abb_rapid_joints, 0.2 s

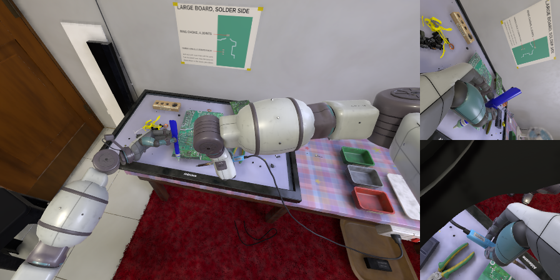R joints 106 31 -101 119 65 -95 -89, 579 -78 746, 66 -20 -73, -75 -15 -64, 13, tips 18 42 152, 30 74 154, 6 77 155. L joints 29 33 -8 106 92 -41 49, 666 154 783, 7 -100 2, -91 -6 40, 19, tips 21 -40 153, 30 -81 154, 6 -78 154. Torso joints 380. Base. Head 0 52. Camera 228 0 1323, 62 0 -78, 0 -100 0
T_ROB_R: MoveAbsJ [106.3,31.1,-101.2,118.8,65.4,-94.7,-88.6], vmax, fine, tool0;
T_ROB_R: g_MoveTo 12.9;
T_ROB_R: Set_thumb [18.1,42.3,152.4];
T_ROB_R: Set_index [29.6,74.3,153.8];
T_ROB_R: Set_middle [5.8,76.9,155.1];
T_ROB_L: MoveAbsJ [29.4,32.9,-8.0,106.5,92.5,-41.2,48.6], vmax, fine, tool0;
T_ROB_L: g_MoveTo 18.8;
T_ROB_L: Set_thumb [21.2,-40.4,152.6];
T_ROB_L: Set_index [29.9,-80.8,154.3];
T_ROB_L: Set_middle [5.9,-78.3,154.3];
Set_torso [380.1];
Set_base [0.0,0.0,0.0];
Set_head [-0.1,51.7];

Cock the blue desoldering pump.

T_ROB_R: MoveAbsJ [103.7,32.5,-101.9,125.4,63.4,-94.0,-81.8], vmax, fine, tool0;
T_ROB_R: g_MoveTo 0.0;
T_ROB_R: Set_thumb [20.2,70.6,141.3];
T_ROB_R: Set_index [29.2,55.6,146.6];
T_ROB_R: Set_middle [6.7,64.4,149.7];
T_ROB_L: MoveAbsJ [27.0,37.5,-8.9,110.5,89.2,-42.9,60.9], vmax, fine, tool0;
T_ROB_L: g_MoveTo 4.3;
T_ROB_L: Set_thumb [21.7,-52.9,149.1];
T_ROB_L: Set_index [29.6,-72.4,152.2];
T_ROB_L: Set_middle [5.9,-72.7,152.3];
Set_base [-0.2,0.0,0.0];
